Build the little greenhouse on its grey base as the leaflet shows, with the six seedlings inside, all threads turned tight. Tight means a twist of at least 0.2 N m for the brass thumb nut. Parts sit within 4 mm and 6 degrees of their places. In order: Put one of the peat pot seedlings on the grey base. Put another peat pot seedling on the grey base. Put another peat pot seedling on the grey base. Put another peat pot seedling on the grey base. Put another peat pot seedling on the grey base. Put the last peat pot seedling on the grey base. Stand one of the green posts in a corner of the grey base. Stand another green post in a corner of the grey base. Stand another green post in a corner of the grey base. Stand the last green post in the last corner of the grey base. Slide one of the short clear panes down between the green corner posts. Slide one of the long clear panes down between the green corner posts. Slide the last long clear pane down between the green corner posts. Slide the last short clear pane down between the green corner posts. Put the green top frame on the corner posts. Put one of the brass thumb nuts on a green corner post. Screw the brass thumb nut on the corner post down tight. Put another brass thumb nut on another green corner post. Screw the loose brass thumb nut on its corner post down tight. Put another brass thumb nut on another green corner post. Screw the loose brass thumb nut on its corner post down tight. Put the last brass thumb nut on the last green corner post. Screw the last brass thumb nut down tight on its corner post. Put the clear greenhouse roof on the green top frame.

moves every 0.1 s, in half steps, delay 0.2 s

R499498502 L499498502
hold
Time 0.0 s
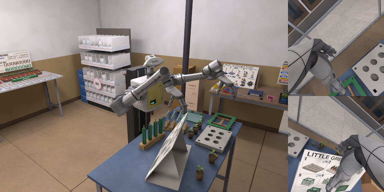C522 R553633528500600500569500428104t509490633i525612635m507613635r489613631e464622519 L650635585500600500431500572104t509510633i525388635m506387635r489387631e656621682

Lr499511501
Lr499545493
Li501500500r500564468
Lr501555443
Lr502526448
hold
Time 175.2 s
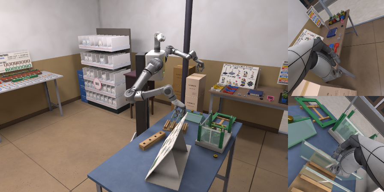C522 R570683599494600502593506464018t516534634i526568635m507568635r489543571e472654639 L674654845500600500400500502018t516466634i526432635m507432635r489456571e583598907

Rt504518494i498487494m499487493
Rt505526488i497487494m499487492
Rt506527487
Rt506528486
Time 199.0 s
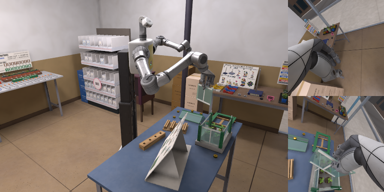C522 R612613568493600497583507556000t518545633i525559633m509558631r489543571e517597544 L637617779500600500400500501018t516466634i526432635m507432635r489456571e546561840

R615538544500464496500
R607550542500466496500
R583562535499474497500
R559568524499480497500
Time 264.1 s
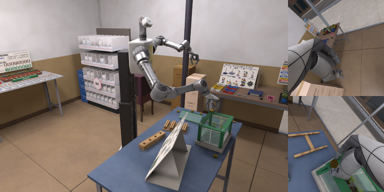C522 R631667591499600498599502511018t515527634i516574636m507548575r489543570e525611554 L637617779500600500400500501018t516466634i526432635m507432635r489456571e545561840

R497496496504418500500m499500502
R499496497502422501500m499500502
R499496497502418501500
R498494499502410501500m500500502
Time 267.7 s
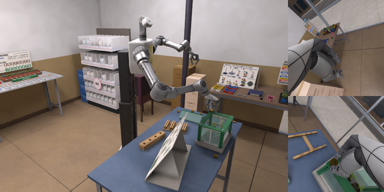C522 R631668591500600501590501457009t516533634i517567635m507548568r489547560e527619559 L637617779500600500400500501018t516466634i526432635m507432635r489456571e545561840

R499498502497604501500t502521493e568550590
R497498501496602503500t502521493
R497498501496568503500t502521493
R497498501496528503500t502521493
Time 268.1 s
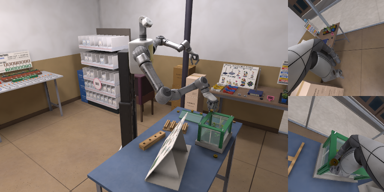C522 R631668591501600501544501410009t516533634i517567635m507549567r489547560e538630577 L637617779500600500400500501018t516466634i526432635m507432635r489456571e545561840

Rt502521493
R496498498t502521493
Rt502521493
Rt501518494i502484495
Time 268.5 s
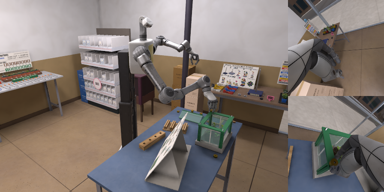C522 R631668591500600500532500405009t516533634i517567635m507549567r489547560e541631581 L637617779500600500400500501018t516466634i526432635m507432635r489456571e545561840

Rt500508498i501493498
Rt500499500i500501500
R498496499501498498500
R499492497501494498500t500499500
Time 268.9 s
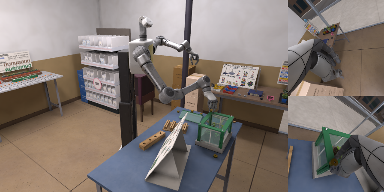C522 R631668591500600500533500405011t515532634i516569635m507549567r489547560e542631581 L637617779500600500400500501018t516466634i526432635m507432635r489456571e545561840

R499492497500474500500t500499500i500500499
R498494499500450500500t500498500i500502500e473478452
R496498498500424500500t499495500i500505500m500500502r500499502
R496500498502406501500m500499505r500497506
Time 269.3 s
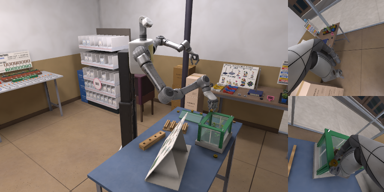C522 R632667591500600499556500417014t515530635i516571635m507549568r489547560e538629576 L637617779500600500400500501018t516466634i526432635m507432635r489456571e545561840

R495500497503398499500t500498500m500499506r500497507e444446417
R496498498503396499500m500500506r500498507
R496498498503394499500m500500504r500499505
R498496499505396498500r500500504
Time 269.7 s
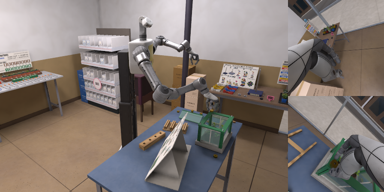C522 R631667591499600498595501470018t515526635i516574635m507548573r489544567e528618559 L637617779500600500400500501018t516466634i526432635m507432635r489456571e545561840

R496496498505402498500m500500502
R497496496503410499500m500500502r500500501
R497496496503420499500m500500502
R499496497504426500500m500500502
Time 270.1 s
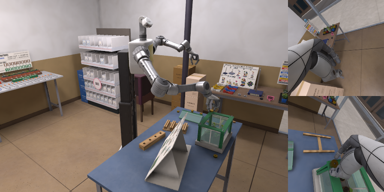C522 R631667591500600498588501548018t515527635i517575635m507548577r489544571e528600549 L637617779500600500400500501018t516466634i526432635m507432635r489456571e545561840

R499496497502422501500m500500502
R498496499502412501500
R498496504504404502500m500500502
R500494504504398502500
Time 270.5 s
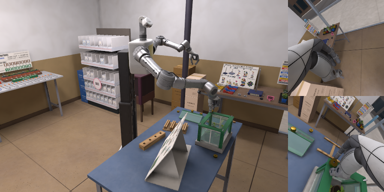C522 R631667590500600498552501586018t515527635i517575635m507547579r489544571e538592551 L637617779500600500400500501018t516466634i526432635m507432635r489456571e545561840

R498496504501396503500
R496498503499396502500
R496496503499426502500
R496494503500468504500
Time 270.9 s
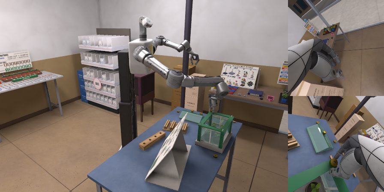C522 R632667591502600501471500596018t515527635i517575635m507547580r489544571e556594564 L638617779500600500400500501018t516466634i526432635m507432635r489456571e545561840

R496496500
hold
hold
hold
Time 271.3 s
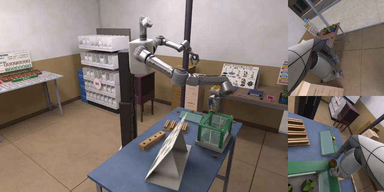C522 R631666591500600500465500594018t515527635i517575635m507547580r489544571e560594568 L637617779500600500400500501018t516466634i526432635m507432635r489456571e545560840

hold
R498500499
hold
hold
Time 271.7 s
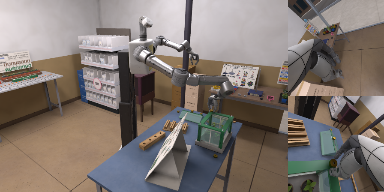C522 R632667591499600500465500594018t515527635i517575635m507547580r489544571e561594568 L637617779500600500400500501018t516466634i526432635m507432635r489456571e545561840

R496502500498498499500t501502500
R494504499t501505500i500496500
R496502500501498498500t501506500
R496500498t501505500i500496500
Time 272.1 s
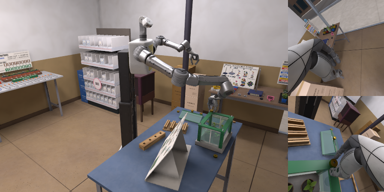C522 R631668591500600499464500593014t515530634i517573635m507547580r489544571e561594569 L637617779500600500400500501018t516466634i526432635m507432635r489456571e545560840

R496500500500504500500t501505500i500495500
R496498500500510500500t500499500
R496498498500532500500t500502500i500499500e479500480
R498500499500556500500t501509497i501493498m500500499r500500499
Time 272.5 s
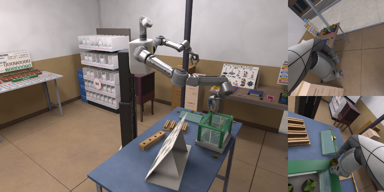C522 R631668591500600500467500594010t515532635i516570636m507547580r489544571e560594568 L637617779500600500400500501018t516466634i526432635m507432635r489456571e545560840

R496498498500578500500t502518495i502487496m500500496r500500497
R496498498501594498500t502522492i502481493e420498438
R496498498502600496500t502521493i503482494r500500497
R496498498502600496500t502521493i503481494m500500497r500500497
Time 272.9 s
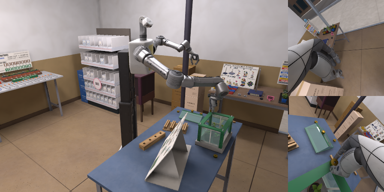C522 R631668591499600499530502596008t516534634i516569635m507548576r489544568e546594557 L637617779500600500400500501018t516466634i526432635m507432635r489456571e545560840

R496498500501592498500t502520494m500500497r500500497
R496498503502584496500t502520493m500500497r500500497
R498498504500578496500t502520493m500500497r500501497
R496498503500574496500t502520493m500500497r500501497
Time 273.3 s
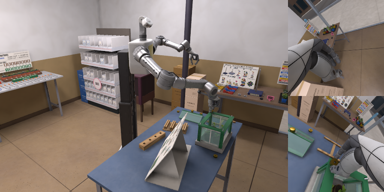C522 R631668590498600499582502557008t516534634i517569635m507548573r489544565e533592548 L637617779500600500400500501018t516466634i526432635m507432635r489456571e545561840

R496498503502582496500t502520493i503481493m500500497r500501497
R499498502499592497500t502520493m500500497
R499498502498600499500t502520493m500500497r500501498
R499498502498602499500t502521493m500501498
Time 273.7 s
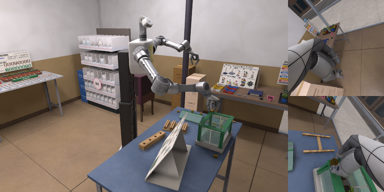C522 R631668591499600501600501506008t516534634i517568635m507548570r489545562e526606551 L637617779500600500400500501018t516466634i526432635m507432635r489456571e545561840

R499498502498602499500t502521493r499502499
R499498502496602498500t502521493
R499498502496602500500t502521493e564552585
R499498502497594501500t502521493
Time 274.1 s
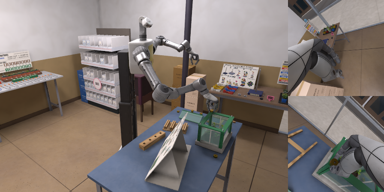C522 R631668591501600501576500436008t516534634i517568635m507549568r489547560e532623565 L637617779500600500400500501018t516466634i526432635m507432635r489456571e545561840

R499498502496558503500t502521493
R497496501496522503500t502521493
Rt502521493
Rt502521493
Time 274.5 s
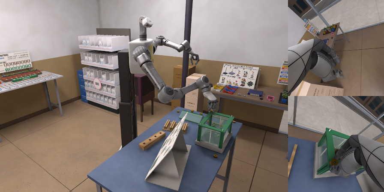C522 R631668591500600500541500409008t516534634i517568635m507549568r488547560e540628576 L638617779500600500400500501018t516466634i526432635m507432635r489456571e545561840

Rt502521493
Rt502521493
R500496500t502521493
Rt502521493
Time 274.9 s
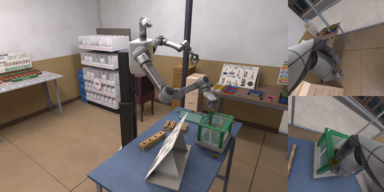C522 R631668591500600499541500409008t516534634i517568635m507549568r488547560e540628576 L637617779500600500400500501018t516466634i526432635m507432635r489456571e545561840

R498494499t502521493
Rt502521493
Rt502521493
Rt502521493
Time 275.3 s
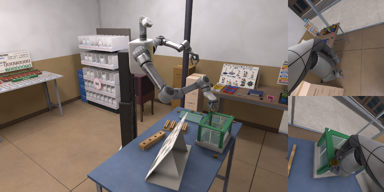C522 R631668591500600499541500409009t516534634i517569635m507549568r488547560e541628576 L637617779500600500400500501018t516466634i526432635m507432635r489456571e545561840

Rt501511497i501490497
Rt500499500i500499500
R496494498500498500500i500501500
R497492496500496500500
R497494496500482500500t500500499i500501500
R497496496502458501500
R497498496503434499500t499496500i500504500e461468441
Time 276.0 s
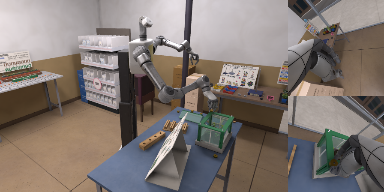C522 R631666591500600499546499411012t515532634i517570635m507549568r488547560e540627575 L637617779500600500400500501018t516466634i526432635m507432635r489456571e545561840

R497500496501420498500
R495500497501414498500t499496500i500502500
R496500500503414499500i500499500
R496498498503434499500i500499500m500499503r500499503
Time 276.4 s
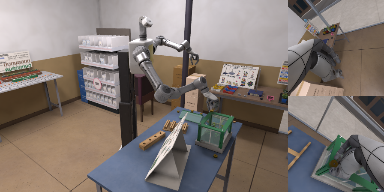C522 R631667591500600499586500449017t515528634i517574635m507549568r488547560e530619562 L637617779500600500400500501018t516466634i526432635m507432635r489456571e545561840

R498496499503468499500m500499506r501497507
Ri500501500m499500506r501497507
Rm499500507r501498507
Rm499501504r500499505
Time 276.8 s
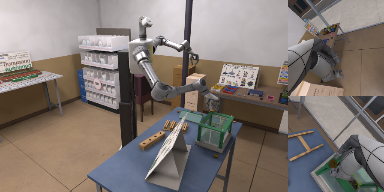C522 R631666591500600499597500477017t515527634i517573635m507548573r489544566e527614556 L637617779500600500400500501018t516466634i526432635m507432635r489456571e545561840

Rm500500502
R496500498m500500502
R496502498m500500502e504496497
hold
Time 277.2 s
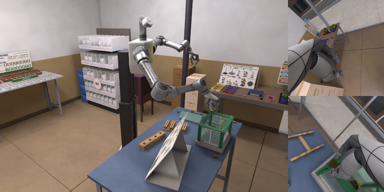C522 R631666591500600500597500477018t515527634i517574635m507548577r489543571e526614556 L637617779500600500400500501018t516466634i526432635m507432635r489456571e545561840

Rm500500502
hold
hold
R496502498t500502500i499497500
R496504498t501504500i500495500
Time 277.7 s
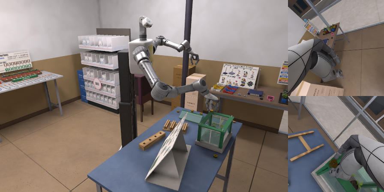C522 R631667591500600500597500477018t515527634i517574635m507547580r489543571e527613556 L637617779500600500400500501018t516466634i526432635m507432635r489456571e545561840

Rm500500501
Rt500503501i500495500
R497500501500504500500t500503501i500495500
R497500501500510500500t500503500i500495500
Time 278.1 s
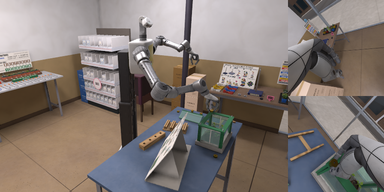C522 R631667590500600500597500477012t515530634i517569636m507547580r489543571e526614556 L637617779500600500400500501018t516466634i526432635m507432635r489456571e545561840

R498500499500532500500t500504499i500496499
R496500498500554500500t501511496i502489496m500500497r500501498
R497500501500568500500t502519494i503482493r500500497
R498498499498572499500t502520494i503481493m500500496r500500497
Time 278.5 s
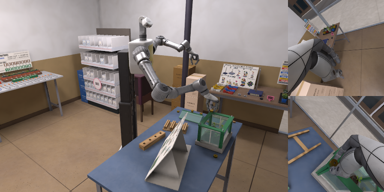C522 R631668590500600500590500456010t515531634i517567636m507548580r489543571e528619560 L637617779500600500400500501018t516466634i526432635m507432635r489456571e545561840

R498498499498572499500t502520494m500500497r500500497e548532559
R497498501497566501500t502520494m500500497r500500497
R497498501497540501500t502520494m500500497r500500497
Rt501520494m500500497r500501497
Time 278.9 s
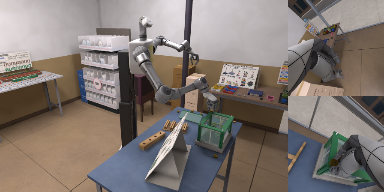C522 R631668591500600500553500415009t516532634i517567635m507548575r489544566e536626571 L637617779500600500400500501018t516466634i526432635m507432635r489456571e545561840

Rt501520494m500500497r500501497
Rt501520494m500500497r500501497
Rt501515496i502486496
Rt501505499i501495499m500500501r500500501
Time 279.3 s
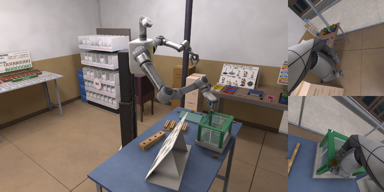C522 R631668590500600500551500414009t516532634i517567635m507548572r489545563e538627573 L637617779500600500400500501018t516466634i526432635m507432635r489456571e545561840

Rt500499500i500501500
R498494499502498501500
R498492499502492501500t500499500
R498494499500470500500t500499500i500500499
R496496498500444500500t500497500i500502500
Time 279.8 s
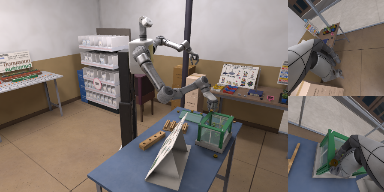C522 R631667591500600500552500415012t515530634i517569636m507548573r489545564e538626573 L637617779500600500400500501018t516466634i526432635m507432635r489456571e545561840

R496498498501418498500t500496500i500504500e455456431
R496498498501400498500
R495498497503394499500t500499500m500500501r500499502
R495498497504394500500i500501500m500499504r500499504
